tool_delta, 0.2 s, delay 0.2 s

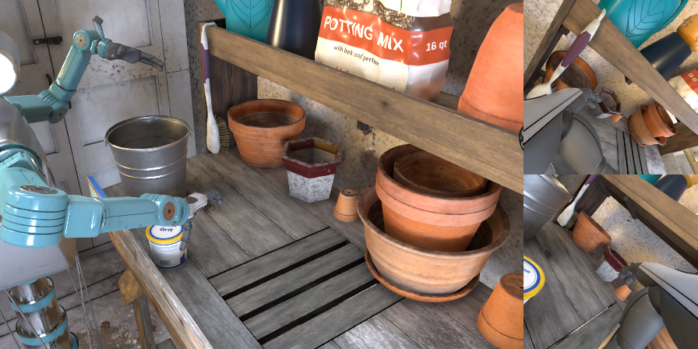R -160 713 1000, 17 94 29, 47 -34 81, 96, tips 15 -33 110, 21 126 110, 4 126 112. L -392 437 1507, 56 14 -81, -74 -36 -57, 96, tips 15 36 107, 21 -129 108, 4 -130 109. Camera 915, 0 49 87, 100 1 0

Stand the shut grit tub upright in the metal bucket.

R500500500t500499500i500499501m500500500 L503499535499492514500t501501499i500500500m500500500
